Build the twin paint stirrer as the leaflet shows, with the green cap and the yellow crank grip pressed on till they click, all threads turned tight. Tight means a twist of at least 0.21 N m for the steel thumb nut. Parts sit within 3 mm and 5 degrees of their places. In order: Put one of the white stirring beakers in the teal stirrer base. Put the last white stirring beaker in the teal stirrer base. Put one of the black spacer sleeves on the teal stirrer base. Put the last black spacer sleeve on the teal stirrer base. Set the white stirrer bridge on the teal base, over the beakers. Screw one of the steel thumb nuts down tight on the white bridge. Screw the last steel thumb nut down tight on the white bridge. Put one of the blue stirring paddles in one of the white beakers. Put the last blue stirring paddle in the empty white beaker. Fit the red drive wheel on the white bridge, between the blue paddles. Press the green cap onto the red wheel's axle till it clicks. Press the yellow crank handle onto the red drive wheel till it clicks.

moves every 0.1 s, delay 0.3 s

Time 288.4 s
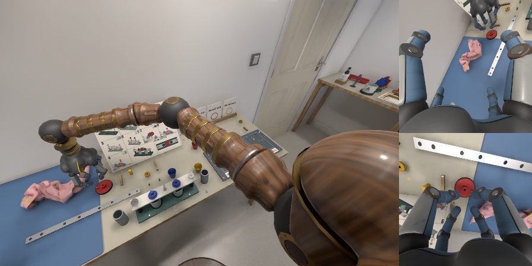C543 R378663345500600500401500514043t500469679i531500679m500531679r469500679e481580356 L320611278515554583599488490195t500610679i610500679m500390679r390500679e367629151

R502524500
R501517499
R501509499501500501500
R502503500
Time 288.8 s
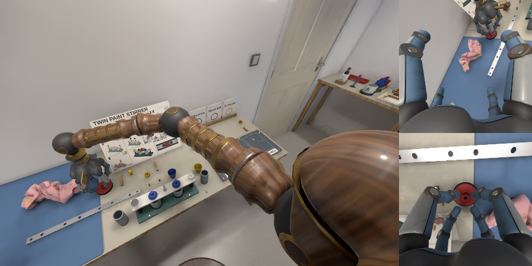C543 R378678346500600500406500533043t500469679i531500679m500531679r469500679e481588354 L320612278515554583599488490195t500610679i610500679m500390679r390500679e367630151

R502500500
hold
hold
Rt500504500i496500500m500496500r504500500
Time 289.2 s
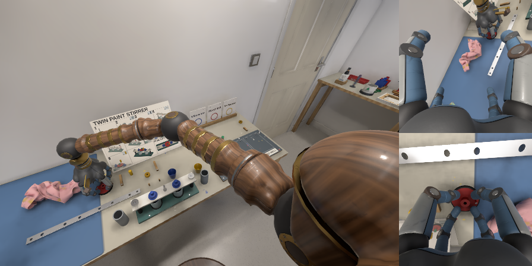C543 R378683345500600500406500533043t500469679i531500679m500531679r469500679e481591353 L321612278515554583599488490195t500610679i610500679m500390679r390500679e367630151

hold
Rt500504500i495500500m500496500r504500500
Rt500504500i495500500m500495500r505500500
Rt500504500i496500500
Rt500504500i495500500m500495500r505500500
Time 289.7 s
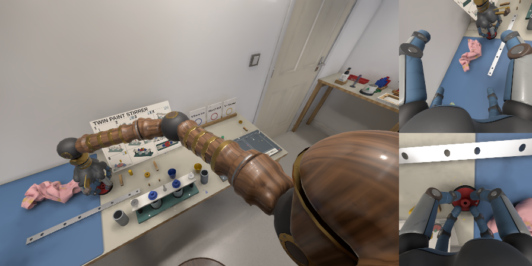C543 R378683346500600500406500533036t500472678i528500679m500528679r472500679e481591353 L320612278515554583599488490195t500610679i610500679m500390679r390500679e367630152

Rt500504500i495500500m500495500r505500500
Rt500504500m500495500r505500500
Rt500504500i495500500m500495500r505500500
Rt500499500i500499500m500495500r501500500
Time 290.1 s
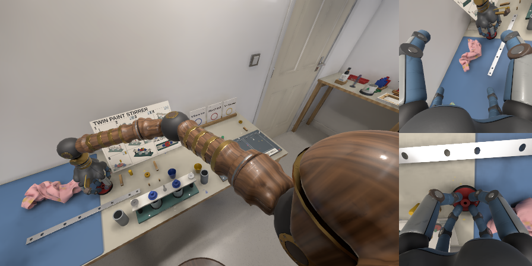C543 R378683346500600500406500533027t500477678i523500679m500523679r477500679e481591353 L320612278515554583599488490195t500610679i610500679m500390679r390500679e367630152

Rt500503499i495500498m500495498r505500498
Rt500509495i487500493m500487493r513500493
Rt500516491i479501487m500481487r521500487
Rt500516491i477500486m500479486r523500486
Ri478500487
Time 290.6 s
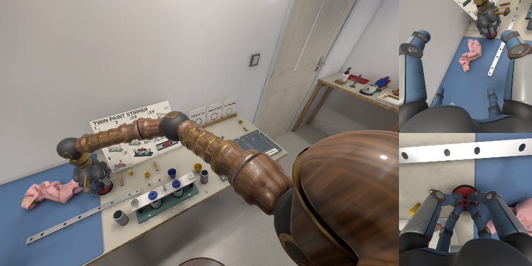C543 R378683346500600500406500533021t500479679i520500679m500519679r480500679e481591353 L320612278515554583599488490195t500610679i610500679m500390679r390500679e367630152

Rr521499487
Ri479499487
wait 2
R502486499501497501500
R503472499502494503500e505484508
R506465499503489505500e514479514
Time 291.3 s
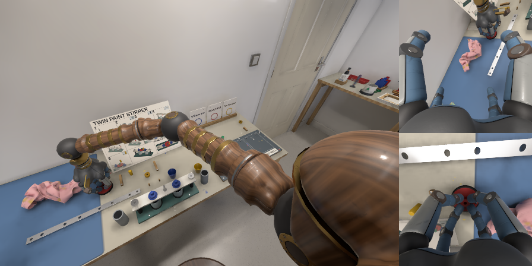C543 R378683346500600500406500533018t500480678i519500678m500518678r481500678e480591353 L320612278515554583599488490195t500610679i610500679m500390679r390500679e367630151

R510467498504485506500e518481516
R512470498505484507500e520484516
R513475498505484506500e520487514
R514478497505484505500i480497488m502481488e521487513
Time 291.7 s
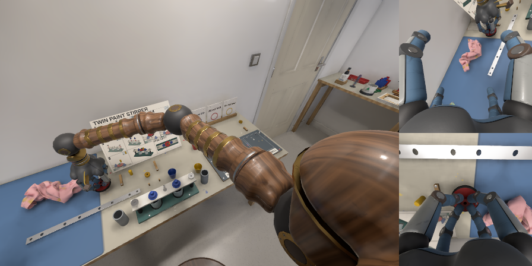C543 R379673345496600503403495524018t500480678i518501678m499518677r481500678e485585357 L321612278515553583599488490195t500610679i610500679m500390679r390500679e367629151

R516480496506484505500e520488512
R517482497507484505500e519487511
R517484497507484504500
R518485496506484503500
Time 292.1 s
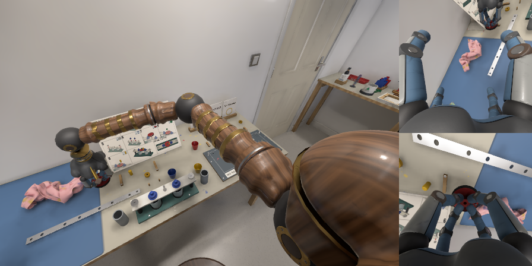C543 R383662345485598509401485499018t500480678i518501678m499517677r481499678e495578364 L320612278515553583599488490195t500610679i610500679m500390679r390500679e367630151

R518486496506483503500i480496488m502481489r522502487
R519487497507483502500
R519488497507484500500e514485505
R519489496506484498500e512484504
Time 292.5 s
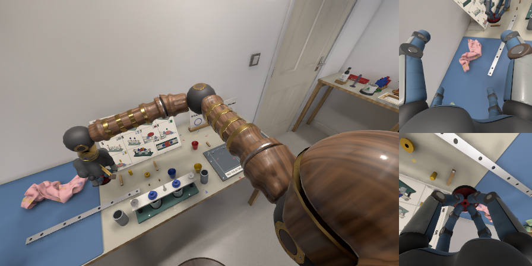C543 R390655343475596514406480473017t500480678i518501678m499517677r481499678e504572370 L320612278515553583599488490195t500610679i610500679m500390679r390500679e367629151

R519489496505483497500e512486504
R520489496505483497500t500515491i480495488m503481489e513487504
R522492496505483497500e513487503
R521493496505483496500
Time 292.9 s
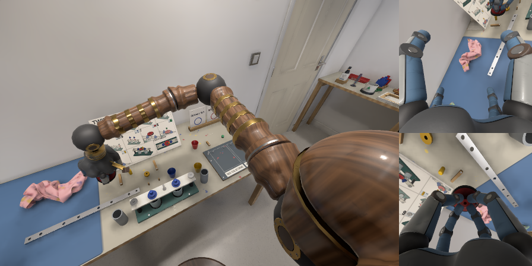C543 R398648342470594517417483448018t500480678i518501678m499517677r481499678e512565373 L320610277515554583599488490195t500610679i610500679m500390679r390500679e366629151

R520491497505483496500
R520492496505483497500
R521493497505483497500
R521494496505483497500e512486501
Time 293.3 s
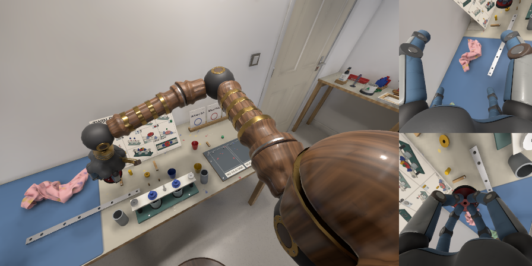C543 R406646340470594517433492426018t500480678i518500678m500518678r481500678e519560374 L320612278515553583599488490195t500610679i610500679m500390679r390500679e366629151

R521494496505483497500
R521494496506483497500
R521495496505483497500
R521495496505483496500
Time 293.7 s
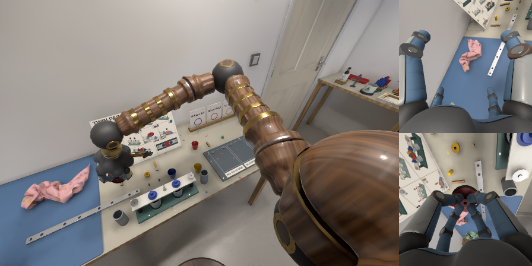C543 R415643339470594517454501411018t500480678i518500678m500518678r481500678e526554375 L320612278515553583599488490195t500610679i610500679m500390679r390500679e367630151

R521496497505483496500
R521497496505483497500e513488499
R519497497505484497500e512488499
R512497497503490498500e506493499
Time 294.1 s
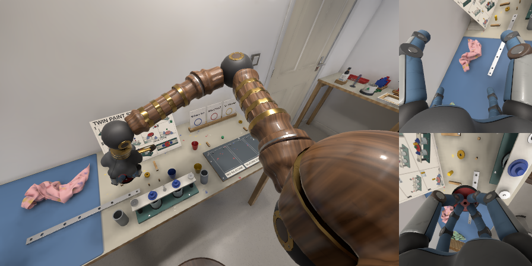C543 R423641337470594517479511403018t500480678i518500678m500518678r481500678e532549375 L320612278515553583599488490195t500610679i610500679m500390679r390500679e367630151

Re501498500
hold
R501500500
hold
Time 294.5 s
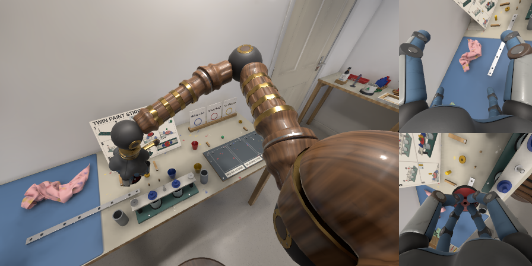C543 R430640336470594517502518402018t500480678i518500678m500518678r481500678e537544375 L320612278515553583599488490195t500610679i610500679m500390679r390500679e366629152

hold
R510498498502493499500
R518498497505485498500
R521498496506483497500
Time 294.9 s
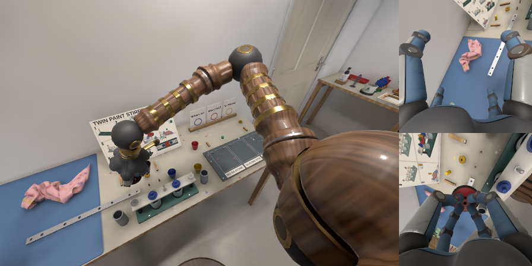C543 R430641336471594517502518402018t500480678i518500678m500518678r481500678e537544375 L320612278515554583599488490195t500610679i610500679m500390679r390500679e367630151

R521498496505483497500e512487497
R520499496505483497500
R520499496505483497500
R520499497504483495500
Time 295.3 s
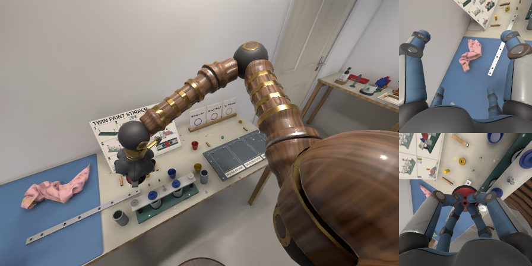C543 R436640335471594517519523405018t500480678i518500678m500518678r481500678e541542375 L320612278515553583599488490195t500610679i610500679m500390679r390500679e366630151

R519499497503483494500e511501500
R518500497502483493500e511512503
R517501497501484492500
R517501497501484492500t500516491i480494488m502482489r522500487
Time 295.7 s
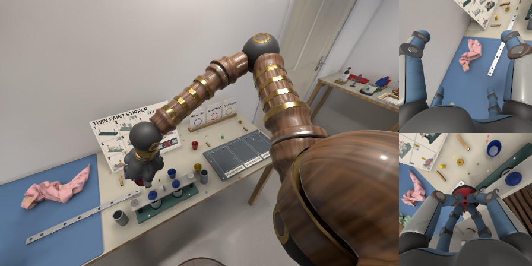C543 R444640334471594516545528415018t500480678i518500678m500518678r481500678e547536373 L320612278515553583599488490195t500610679i610500679m500390679r390500679e366630152

R515501497500484492500
R515502497499484492500
R514502497499484492500
R513503498498484492500
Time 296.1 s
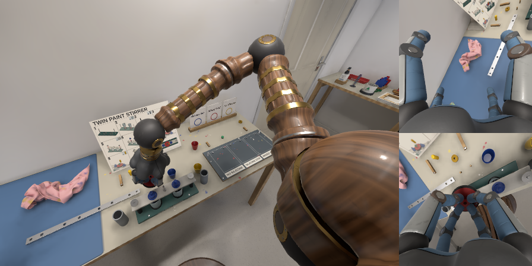C543 R452640332479597512568524430018t500480678i518500678m500518678r481500678e551537374 L320612278515554583599488490195t500610679i610500679m500390679r390500679e366630151

R512504499497484491500
R511505499497484491500e492501500
R508506498497485492500e491503501
R505509499497488495500e492508502
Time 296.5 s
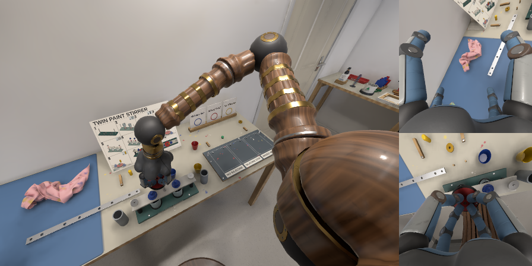C543 R458642331488599506585513449018t500480678i518499678m500518678r481500678e552536373 L320612278515553583599488490195t500610679i610500679m500390679r390500679e366630152

R503511499498493497500
R502507500500497499500
Ri480499489r521499487
R501499499
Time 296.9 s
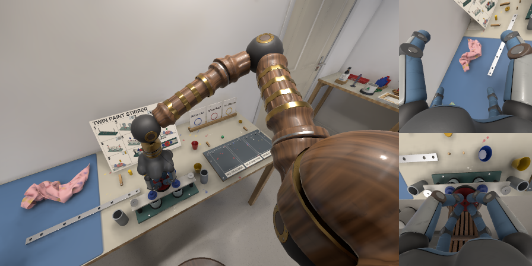C543 R461644331498600501595502467018t500480678i518499678m500518678r481500678e550537374 L320612278515554583599488490195t500610679i610500679m500390679r390500679e366629151

Ri480501489
hold
hold
Ri480501488
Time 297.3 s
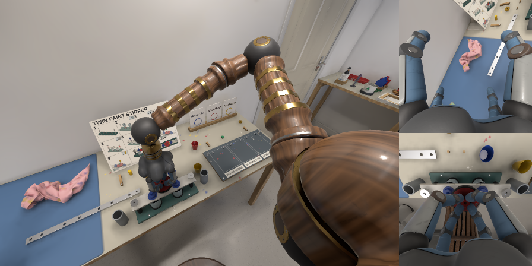C543 R461647331500600500596500472018t500481678i518496678m501518678r482500678e548539374 L320612278515554583599488490195t500610679i610500679m500390679r390500679e366629151

hold
hold
R502501500i480502488r521498487
R502503501
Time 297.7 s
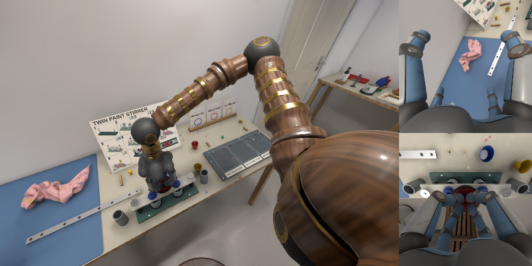C543 R461647331500600500596500472017t500481678i518497678m500518678r482500678e548539374 L320612278515554583599488490195t500610679i610500679m500390679r390500679e366629151

R501504501
R501505500
R502505499
R502505499
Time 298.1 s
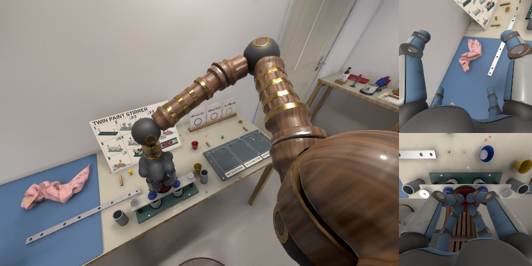C543 R461648331500600500596500472017t500481678i518498678m500518678r482499678e548539374 L320612278515554583599488490195t500610679i610500679m500390679r390500679e366629152

R501505500
R501505500
R501505500
R502505500i480502488m504481489r521500487
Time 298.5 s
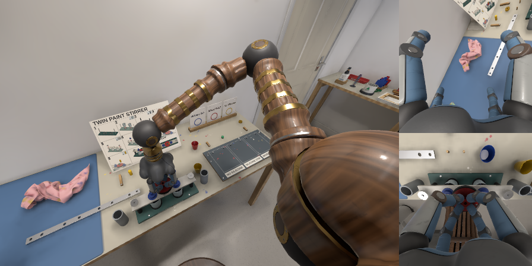C543 R461650331500600500596500472017t500482678i518499678m499518678r482499678e548541375 L320612278515554583599488490195t500610679i610500679m500390679r390500679e366629151

R502505500
R501505500
R501505500
R502505500
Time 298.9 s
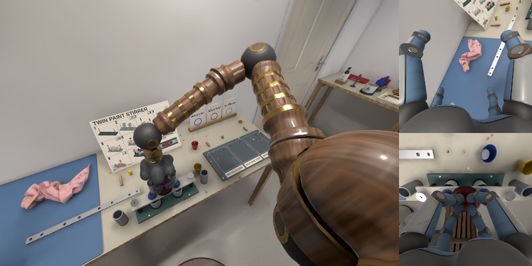C543 R461653331500600500596500472017t500482677i518499678m499518678r482499678e547543375 L320612278515554583599488490195t500610679i610500679m500390679r390500679e366629152

R502505500
R501505500e496501500
R501503500m505480489r521501487
R501501500
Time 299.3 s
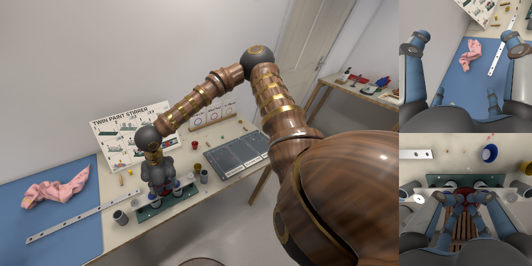C543 R461655331500600500596500472017t500482677i518499678m499518678r482499678e547545376 L320612278515554583599488490195t500610679i610500679m500390679r390500679e366629152

hold
hold
Rt500513492i481502489m504480489r520500488
R502500500t500506497i490501495m502490495r510500495
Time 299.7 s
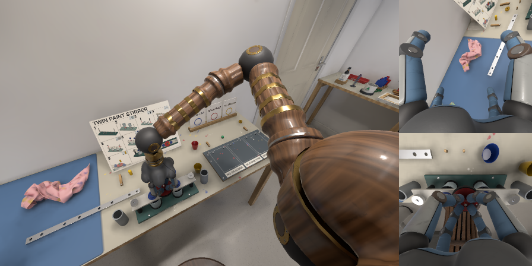C543 R461657331500600500596500472017t500482677i518499678m500519678r482500678e546545376 L320612278515554583599488490195t500610679i610500679m500390679r390500679e366629152

Rt500499500i500499500m500499500r501500500
Ri501500500m500501500r499500500
R501500500t500499500i502500500m500502500r499500500
R501500500t500499499i502500499m500502499r499500499
Rt500497499i503500499m500503499r498500499
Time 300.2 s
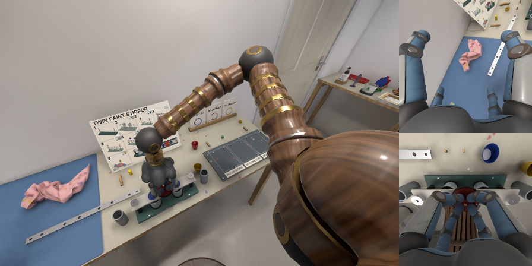C543 R461657331500600500596500472019t500481678i519499678m500519679r481499678e546545376 L320612278515554583599488490195t500610679i610500679m500390679r390500679e366629152

Rt500492500i508500500m500508500r492500499
Rt500493501i508501501r491501500
Rt500495502r494501501
R502496499t500498501
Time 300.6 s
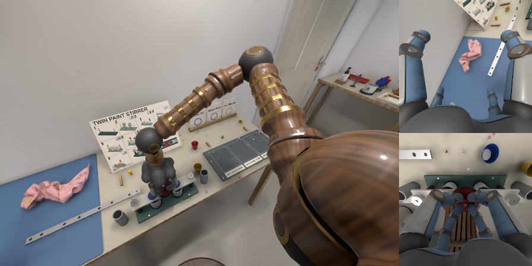C543 R461657331500600500596500472025t500478677i522499677m500522678r478499678e546545376 L320612278515554583599488490195t500610679i610500679m500390679r390500679e366629151

R502485500501502501500
R504475503503504502500t500499500
R509472509507508503500
R515474515510511504500e521484495
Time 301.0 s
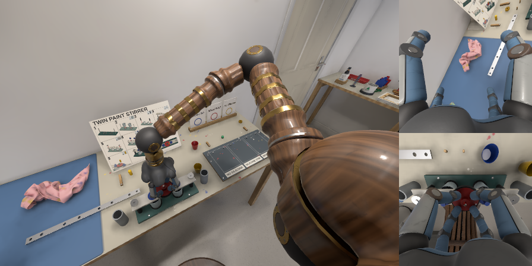C543 R461656331500600500596500471038t500472679i529500678m500529679r471500679e546545376 L320612277515554583599488490195t500610679i610500679m500390679r390500679e366629151

R520479522511513506500e531496497
R523483527511513507500e537497496
R526486532510514507500e538491492
R528489535508514506500e545505493
